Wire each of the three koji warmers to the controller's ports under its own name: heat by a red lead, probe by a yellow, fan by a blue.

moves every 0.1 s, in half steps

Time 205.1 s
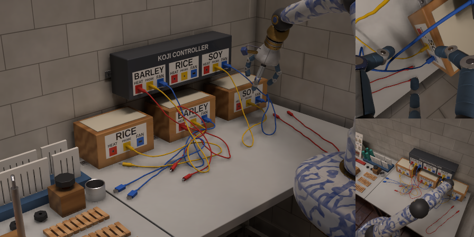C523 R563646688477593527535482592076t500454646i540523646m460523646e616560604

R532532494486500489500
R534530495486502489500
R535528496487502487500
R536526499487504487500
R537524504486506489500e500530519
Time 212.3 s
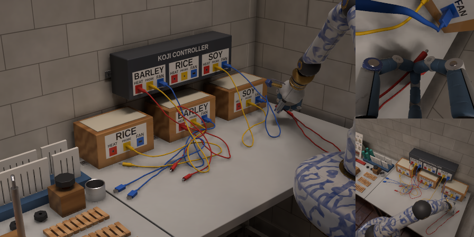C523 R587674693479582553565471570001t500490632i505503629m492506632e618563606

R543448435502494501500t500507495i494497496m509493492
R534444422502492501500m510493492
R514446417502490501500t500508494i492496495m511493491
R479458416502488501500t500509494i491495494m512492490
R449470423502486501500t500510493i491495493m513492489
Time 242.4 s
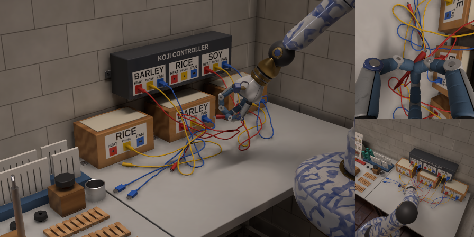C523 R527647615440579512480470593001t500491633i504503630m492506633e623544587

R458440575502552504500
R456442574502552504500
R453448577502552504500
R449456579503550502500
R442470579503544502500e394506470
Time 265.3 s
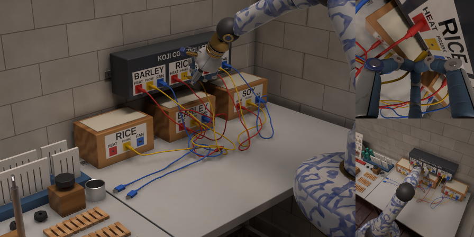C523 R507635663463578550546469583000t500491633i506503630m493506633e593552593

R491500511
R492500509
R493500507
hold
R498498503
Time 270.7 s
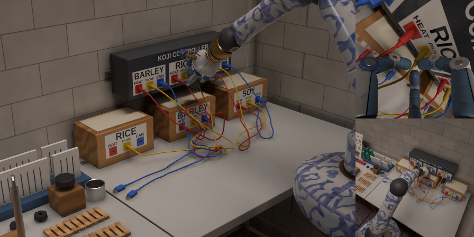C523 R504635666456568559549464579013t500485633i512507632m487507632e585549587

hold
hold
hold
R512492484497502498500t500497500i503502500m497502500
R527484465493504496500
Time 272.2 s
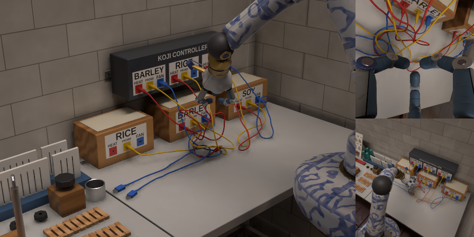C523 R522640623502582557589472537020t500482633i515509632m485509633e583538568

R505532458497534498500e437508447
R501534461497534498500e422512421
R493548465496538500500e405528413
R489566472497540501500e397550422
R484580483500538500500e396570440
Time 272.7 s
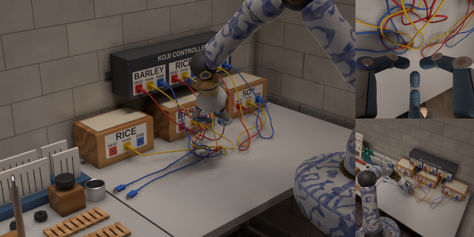C523 R521653614520584550596473506020t500482633i515509632m485509633e562545550

R483592497500536500500e403584463
R483586504500530500500e420580481
R487566506500520500500e446562492
R494536501499510502500e472534497
Re491512499
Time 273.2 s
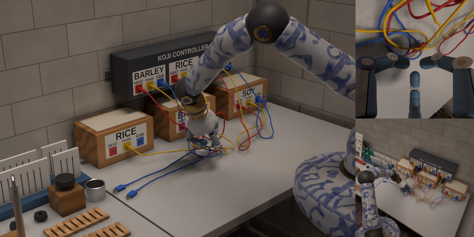C523 R518670614530584545595473487020t500482633i515509632m485509633e543562545

R500500500
R500498500500500500500
hold
R500500500
R501506498
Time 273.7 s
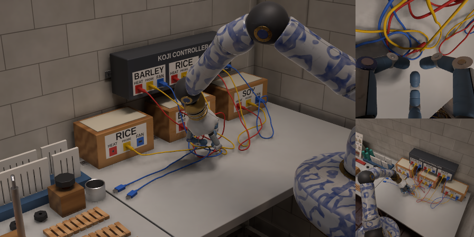C523 R518670614530584545595473487020t500482633i515509632m485509633e543562545

R503516499500498500500
R504530498500496500500e483520485
R504540498500494500500e477530476
R500534507e477534484
R495524523e482532498
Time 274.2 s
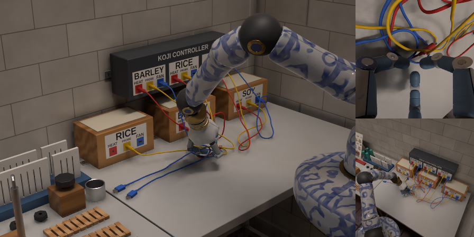C523 R519678615529584546596473490020t500482633i515509632m485509633e539568542

R491512534502498501500e486528508
R489504540e488524512
R488496542e489524514
R488494542500500500500e490522520
R495488523
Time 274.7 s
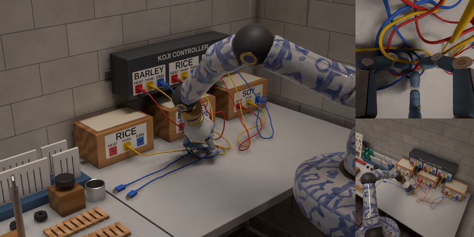C523 R515678626529584547596473490020t500482633i515509632m485509633e536575545

R507478493500502500500
R515474472e506480464
R521478466500504500500e507482458
R519484469e507486466
R516490477501504498500e504492474
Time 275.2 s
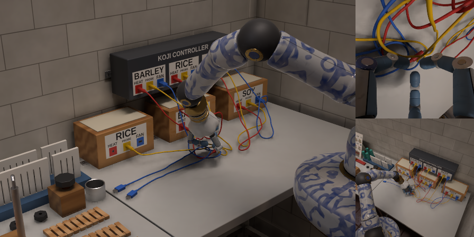C523 R520673619529584546596473488020t500482633i515509632m485509633e538571539

R510496487e501498484
Re499500494
hold
hold
R499502497t500502500i499499500m501499500
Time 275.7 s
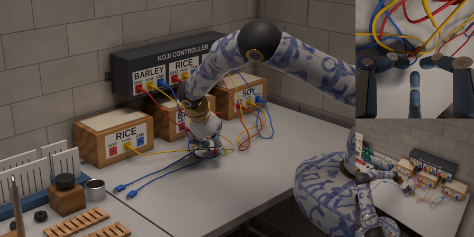C523 R520673618530583546595473487020t500482633i515509632m485509633e538570537

R498504496501500498500t500506500i496498500m504497500
R498508496
R498512499t500505500i496498500m504497500
R502512501t500504500i496497500m505497500
R502512504t500504500i496497500
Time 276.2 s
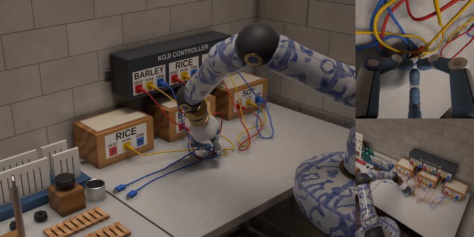C523 R520675618531583547595472487008t500489633i511506633m489506633e537572536

R505514508t500505500i496497500m505498500
R505516510500504500500t500505500i496498500m505497500
R504516512t500504500i495498500m505497500
R503516511500504500500t500502499i498499499m502498498e491522504
R501514510500504500500t500509493i488493491m512493490e488526500
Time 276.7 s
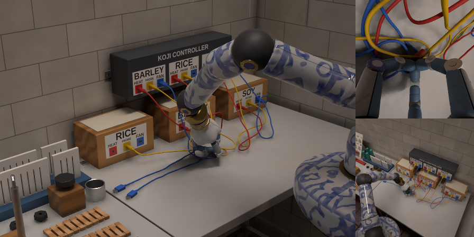C523 R521679620532583546595472484000t500493634i507504634m493504634e535576538

R501510510500504500500t500513490i484490485m516490485e490522501
R501506506t500509493i488493489m512493489
R502504501500502500500t500500498i497498496m503498496
Rt500495500i503502499m497502499
Rt500494501i504502500m496502500
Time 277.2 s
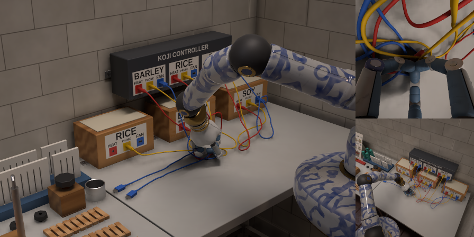C523 R521681621534583545594472482001t500492632i507505632m493505632e534579538

Rt500496501
Rt500497501i503501501m497501501
R500502500t500495500i504502500m496502500
R500504500t500495500
R498506499i502501500
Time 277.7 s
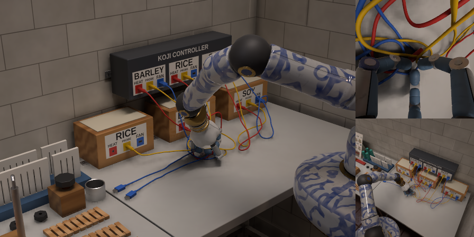C523 R521681621533583545594472482013t500485632i512507632m488507633e534580538

R498508499t500497500
R500508500
R500506500t500499501
hold
hold
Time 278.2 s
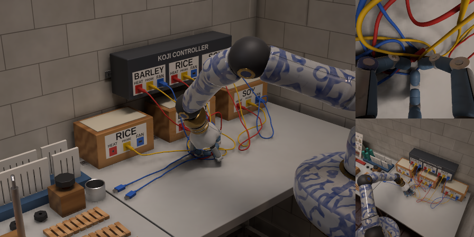C523 R521683621533583545594472482014t500484632i513507632m488508632e533581538

Rt500500501
hold
hold
R501500503m500499500
R501498506
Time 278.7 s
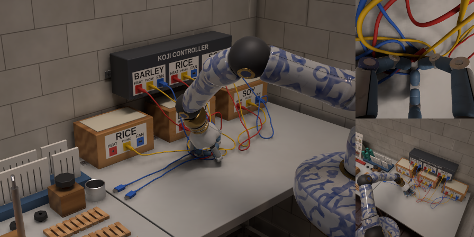C523 R521682621533583545594472482014t500485632i513507632m488508632e533581538

R500496507501500498500
R498496511t500500501
R498500511t500500501
R498502511
R499506506t500500501
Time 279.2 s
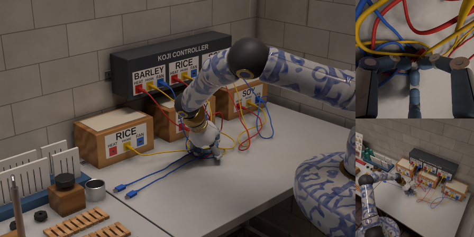C523 R521682624534582545594471482013t500486632i513507632m488507632e533581540

R499508502
hold
Rt500499502
R502502501
hold
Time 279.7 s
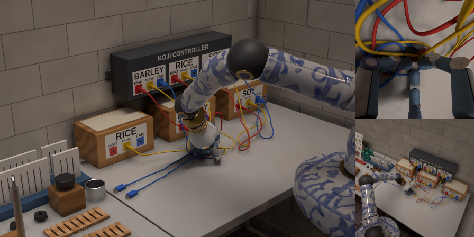C523 R520683624534582545594471482012t500487633i513507632m488507632e533582540

Rm499500500
Rt500498501
hold
Rt500497501
R500504500m500500501
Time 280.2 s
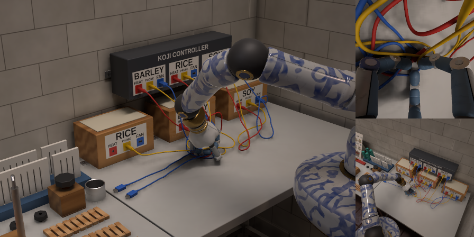C523 R521683624534582545594471482013t500486632i513507632m487507632e533582540

R498506499499500502500
R496506495t500498502
R493504489
R487504480
R484504476m498499501
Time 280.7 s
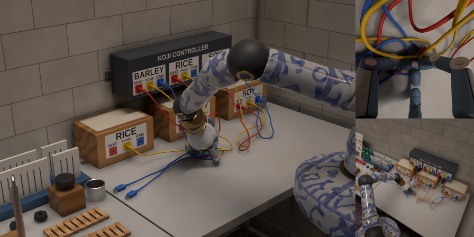C523 R519683622533583545594472482012t500486632i513507632m489508632e533582539

R485504474t500497502
R486504473m497499501
R487504471
R489504472
R492504479t500497502m497499501e498510477
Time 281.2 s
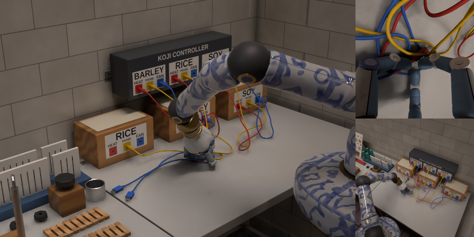C523 R515683615533583545594472482012t500486632i513507633m489507632e532582534

R496504483e498512477
R499504490m496499501
R500504493
Rt500497502m496500502
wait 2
R497504489m496500502
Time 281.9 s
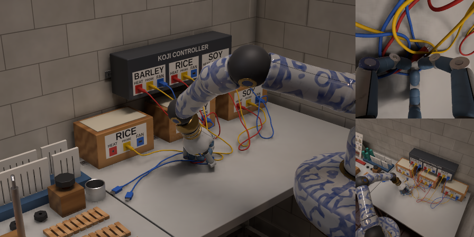C523 R515683613533583545594472482013t500485633i513507633m488507632e532584532

R495506478501502498500
R494506468501506498500
R492506460499508497500e498514473
R492506455498508499500m495501503e498518466
R492506453500508500500e499522457
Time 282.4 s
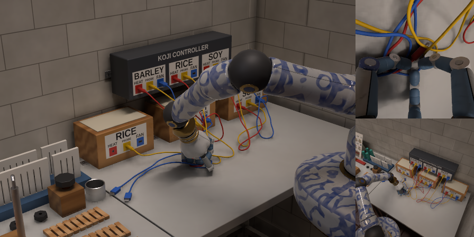C523 R514683606536583543593472476013t500486632i513507633m488506632e532586526

R496506450498510499500e501522456
R498506450498510499500e503518462
R502506447499508497500e505514461
R504506444499508497500m494504504e506516457
R508506441497508498500m493507505e506514459
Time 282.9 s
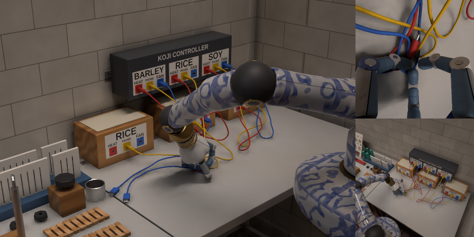C523 R514683596540582540590473466010t500486633i513507633m491502630e533590516

R512508446497508498500m491509506e507512462
R510508454497508498500m499503501e507514466
R508510460498504496500t500499502m503499498e505516473
R506514468498500496500t500502501e504510482
Rt500504500m503498498e502508489
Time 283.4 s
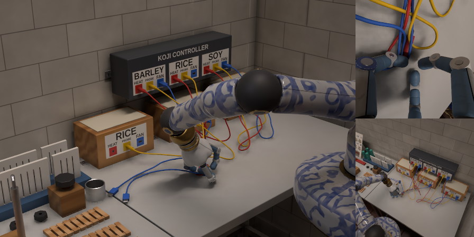C523 R516682590542582538588474460019t500480635i513507633m485509634e534592510

Rt500506498
Rt500507497
Rt500508497
Rt500509497
Rt500510496
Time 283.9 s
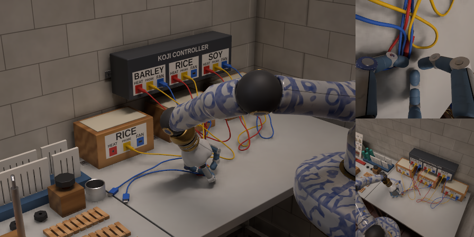C523 R516682590542582538588474459017t500480635i513507633m487507633e534592510

Rt500510496
Rt500510495
Rt500510495
Rt500510495
Rt500510494
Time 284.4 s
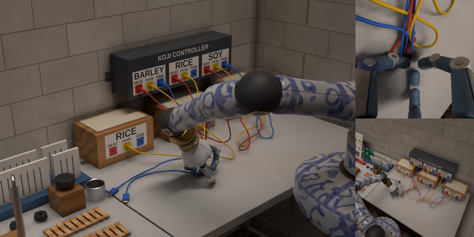C523 R516682589542582538588474460014t500484634i513507633m487507633e534592510

hold
Rt500505497
Rt500501500
Rt500500501
Rt500498502
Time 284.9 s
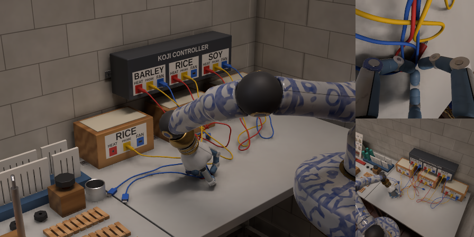C523 R516683587542583537588472461009t500492629i513507633m488507632e534592509

Rt500496503i501501500m498501500
R502506504497500498500t500492503i503502500m495502500
R501506510495498497500t500490504
R497498512495496497500t500489504
R496486510497494498500t500488506
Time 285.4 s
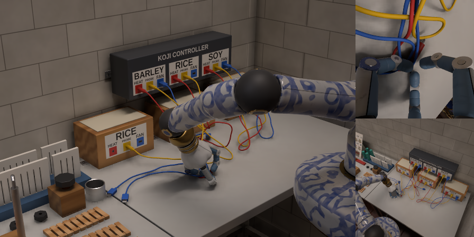C523 R516683588543583536588470464017t500487629i515509633m484509632e534591511

R493478503498492499500t500490505m500501500
R493472496500490500500t500493504m501500500
R495470490500490500500t500499501
R495472485499488502500t500504499
R493472484499488502500t500505498
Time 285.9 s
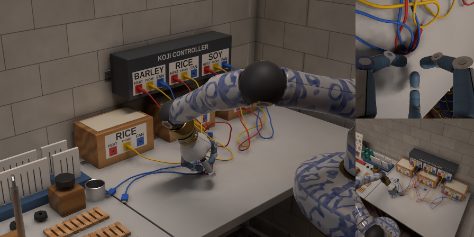C523 R514676587539584538591470472023t500478635i516509633m484509632e536586509

R494472482497488501500
R496478488498490499500
R496484491500494500500
R498492496500498500500
hold
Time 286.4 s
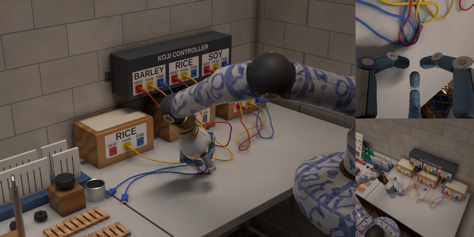C523 R513671584536584540593470479021t500482633i516509633m484509632e539581506

hold
hold
R513484510502494501500
R524464522501486503500
R540440534501478503500
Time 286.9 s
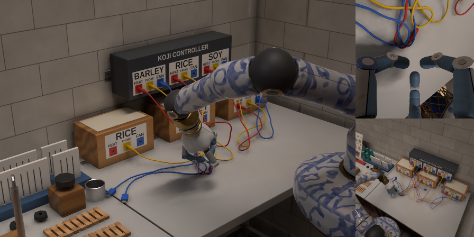C523 R515668586533584542594471483021t500482633i516509633m484509632e541577505

R550426545501472503500
R556426558501466503500
R559436567502460501500
R560456577502452501500
R560472582502444501500
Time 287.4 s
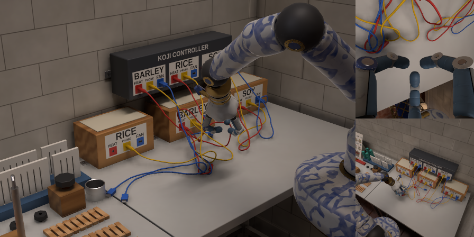C523 R529651602515585550595474516021t500482633i516509633m484509632e555555511

R560484586503442499500
R556492584501444498500
R551496581501446498500
R547496576500450500500
R532498569502456501500
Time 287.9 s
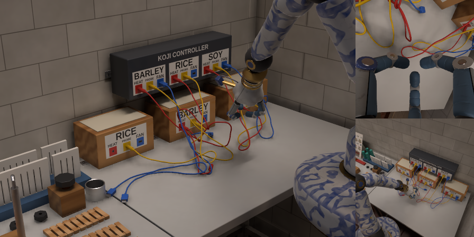C523 R543650623489585551575473560021t500482633i516509633m484509632e572537540

R516502566502464501500
R503508563500470500500
R494512567499472502500
R473522575499474502500
R451534580499478502500
